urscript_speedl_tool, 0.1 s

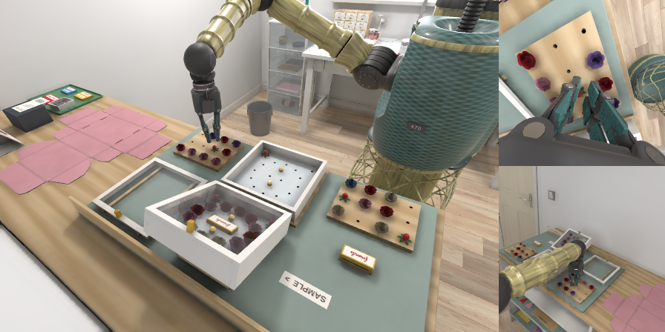R -139 453 713, 2 100 -8, 96 0 28, 16. Base. Camera 528, -2 64 77, 100 4 0

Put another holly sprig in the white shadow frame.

speedl(in_tool([0.003, 0.002, 0.043, 0.00, 0.00, 0.00]), a=5)
rq_move(219)
set_base([0.000, 0.000, 0.00])
